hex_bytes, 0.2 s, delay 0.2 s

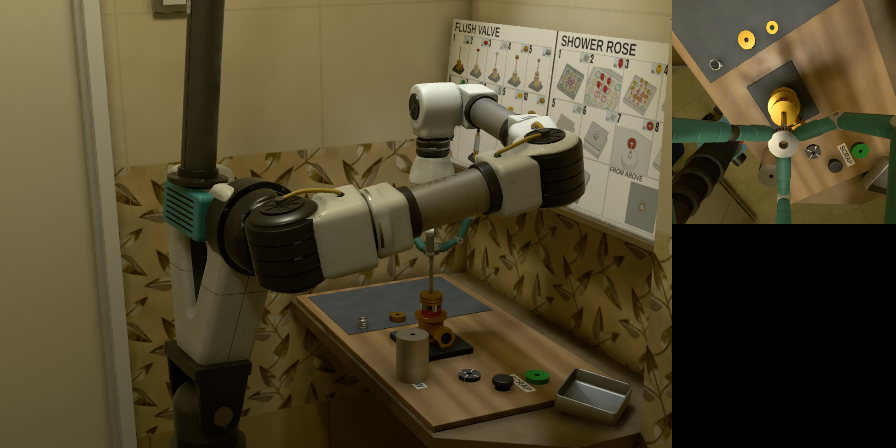R 164 551 1651, 0 100 0, 79 0 -62, 24, tips 0 -18 167, 15 9 167, -17 9 167. Camera 727, -1 27 96, 100 2 0

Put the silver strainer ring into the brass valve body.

802802844800800800F2C800800800800800800800800800
